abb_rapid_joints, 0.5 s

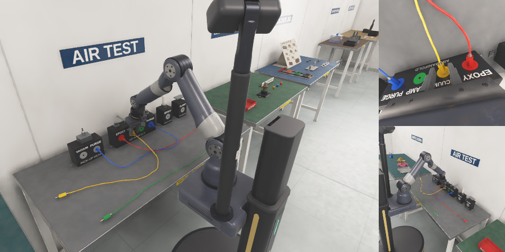R joints -4 46 80 -2 36 6, 624 34 71, 30 0 -95, 1 100 1, 32. Torso joints 526. Base. Camera -366 724 800, 56 -66 -50, -75 -66 3
MoveAbsJ [-3.8,46.0,79.9,-1.6,36.3,5.8], vmax, fine, tool0;
g_MoveTo 32.3;
Set_torso [526.2];
Set_base [0.0,0.0,0.0];

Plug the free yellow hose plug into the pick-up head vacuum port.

MoveAbsJ [-13.6,39.4,83.9,0.0,38.6,1.0], vmax, fine, tool0;
Set_base [0.2,0.0,0.0];
